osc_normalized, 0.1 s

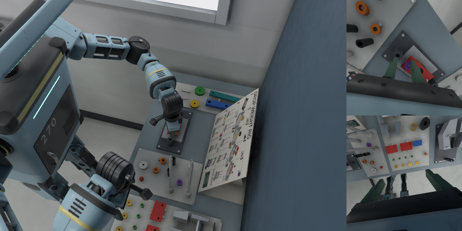R 387 -191 312, 0 0 -100, 0 -100 0, 110. L 436 219 76, -3 -2 -100, -45 89 0, 33. Base. Camera 593 -460 1182, -12 57 -81, 98 22 1

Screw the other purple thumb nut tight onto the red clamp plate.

[0.000, 0.000, 0.000, 0.000, 0.000, 0.000, -1.00, 0.002, -0.101, 0.020, -0.013, 0.021, 0.108, 0.40, 0.000, 0.000, 0.000]
